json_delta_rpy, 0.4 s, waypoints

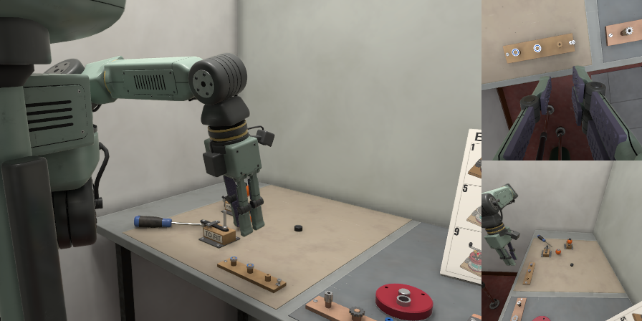R 499 -135 146, 20 -8 -98, -38 -93 0, 25. Camera -93 -492 409, 83 51 -22, 52 -85 0

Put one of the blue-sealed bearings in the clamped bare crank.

{"arm": {"position": {"x": 63.5, "y": 27.5, "z": -79.8}, "rotation": {"roll": 4.4, "pitch": 11.1, "yaw": 6.6}}}
